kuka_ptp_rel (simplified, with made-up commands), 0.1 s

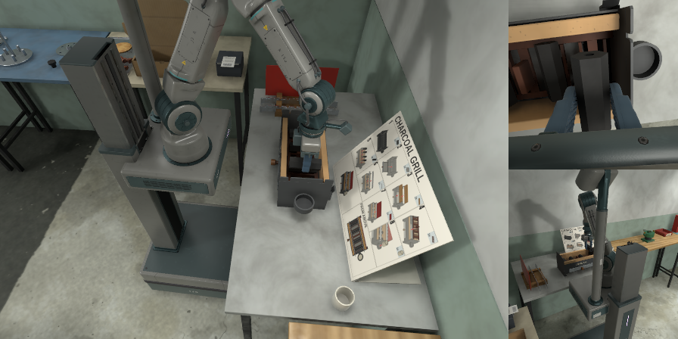R joints -38 22 -55 123 21 44 -31, 450 -78 174, 0 -7 -100, 2 -100 7, 35. Torso joints 539. Base. Camera 373 -680 857, -8 63 -77, 99 12 0

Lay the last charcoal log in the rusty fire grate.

PTP_REL {A1 1.00, A2 0.71, A3 0.79, A4 -0.08, A5 0.59, A6 -0.43, A7 -0.99}
GRIP(29.3)
